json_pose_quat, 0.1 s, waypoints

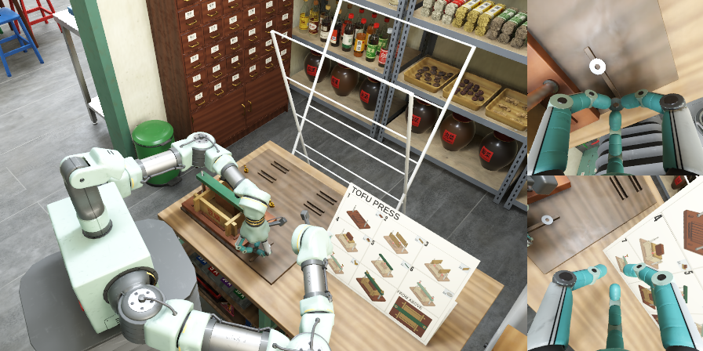R 572 -166 164, 45 34 -83, 67 -74 5, 29, tips 0 -22 146, 19 11 147, -19 11 147. L 448 -2 51, 0 0 -100, 26 -97 0, 17, tips 0 18 133, 13 -7 133, -15 -8 133. Base. Camera 17 -775 1243, 37 62 -69, 86 -51 1
{"right": {"position": [0.572, -0.166, 0.164], "rotation": [0.083, -0.889, -0.349, -0.283], "gripper": 0.029, "thumb": [0.000, -0.022, 0.146], "index": [0.019, 0.011, 0.147], "middle": [-0.019, 0.011, 0.147]}, "left": {"position": [0.448, -0.002, 0.051], "rotation": [0.001, 0.991, 0.132, 0.000], "gripper": 0.017, "thumb": [0.000, 0.018, 0.133], "index": [0.013, -0.007, 0.133], "middle": [-0.015, -0.008, 0.133]}, "base": [0.000, 0.000, 0.000]}

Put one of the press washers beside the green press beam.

{"right": {"position": [0.571, -0.167, 0.164], "rotation": [0.081, -0.888, -0.354, -0.284], "index": [0.020, 0.011, 0.146], "middle": [-0.019, 0.010, 0.146]}, "left": {"position": [0.448, 0.008, 0.076], "rotation": [0.000, 0.990, 0.140, 0.001], "gripper": 0.002, "thumb": [0.000, 0.016, 0.131], "index": [0.008, -0.005, 0.130], "middle": [-0.010, -0.005, 0.130]}}
